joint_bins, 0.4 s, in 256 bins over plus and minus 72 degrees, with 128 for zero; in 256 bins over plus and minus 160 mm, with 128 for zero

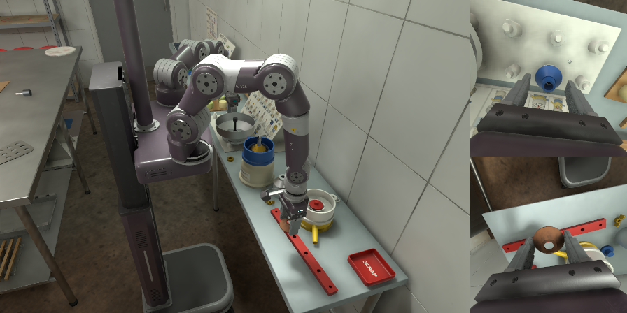R joints 33 29 42 98 2 11 -35, 331 -363 943, 0 1 -100, 0 100 1, 58. L joints 46 75 14 53 0 38 -46, 414 552 863, 0 0 -100, 1 100 0, 69. Torso joints 847. Base. Camera -42 -945 1688, 25 77 -58, 95 -30 1

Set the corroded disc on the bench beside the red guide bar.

147 151 123 105 128 134 108 134 128 128 128 128 128 128 128 187 128 128 128 128
